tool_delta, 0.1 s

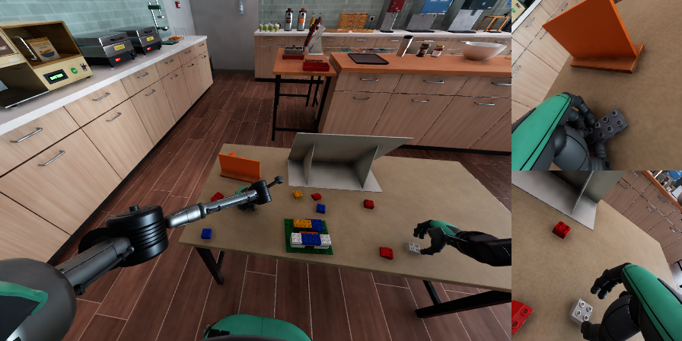R 540 576 245, -1 100 0, 37 0 93, 42, tips 15 18 124, 23 75 125, 6 75 125, -10 40 66, -21 39 60. L -39 634 439, 1 100 -1, 63 -1 -78, 15, tips 17 -26 107, 17 -70 108, 6 -44 74, -10 -40 66, -21 -39 59. Base. Head 7 40. Camera 1351, -1 70 72, 100 1 0

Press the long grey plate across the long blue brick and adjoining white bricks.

R500500500500500500501t500500500i500500500m500500500r500500500l500500500 L500501501500500500503t499503499i500502499m500500499r500500499l500500500 B500500500
